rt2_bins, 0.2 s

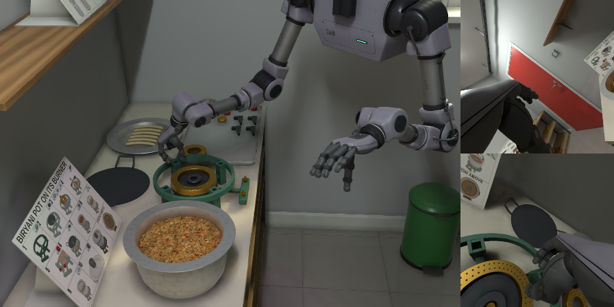R 484 -414 126, -15 19 -97, 53 -81 -25, 38, tips 15 20 125, 23 74 125, 5 73 125, -11 40 61, -27 39 54. L 497 322 400, 65 17 -74, -76 20 -62, 96, tips 15 12 123, 26 -105 124, 5 -106 125, -16 -106 122, -40 -102 103. Base. Camera 1355 1026 1122, -53 -68 -51, -77 63 -4

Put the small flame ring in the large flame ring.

0 99 102 129 122 126 84 145 128 128 128 127 127 128 128 127 128 128 129 129 128 127 130 128 128 128 128 128 128 0 128 128 128 128 128 128 128 128 128 128 128 128 128 128 128 128 128 128
